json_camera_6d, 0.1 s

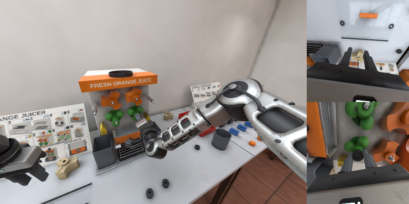R -77 85 534, -42 -39 82, -33 -77 -54, 30. L -368 237 317, -2 83 55, -97 12 -21, 36. Base. Camera 543, 0 -91 -42
{"right": {"position": [-0.077, 0.085, 0.534], "rotation": [-0.842, 0.501, -0.198, -0.335, -0.775, -0.536], "gripper": 0.030}, "left": {"position": [-0.368, 0.237, 0.317], "rotation": [0.243, 0.540, -0.806, -0.970, 0.119, -0.213], "gripper": 0.036}, "base": [0.000, 0.000, 0.000]}

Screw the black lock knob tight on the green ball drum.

{"right": {"position": [-0.078, 0.086, 0.533], "rotation": [-0.905, 0.111, -0.411, 0.067, -0.916, -0.395], "gripper": 0.000}, "left": {"position": [-0.369, 0.237, 0.317], "rotation": [0.243, 0.540, -0.806, -0.970, 0.119, -0.213], "gripper": 0.036}, "base": [0.000, 0.000, 0.000]}
